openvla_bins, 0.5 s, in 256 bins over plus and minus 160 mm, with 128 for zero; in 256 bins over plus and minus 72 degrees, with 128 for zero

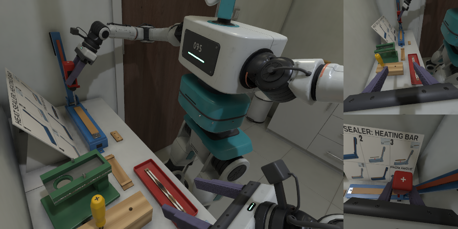R -460 -154 834, -60 79 11, -56 -51 65, 42. L 29 174 399, -64 9 77, 71 -32 63, 90. Base. Camera 599, 12 -83 -55

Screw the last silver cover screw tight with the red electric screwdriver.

127 132 131 128 128 128 63 128 128 128 128 128 128 178 128 128 128
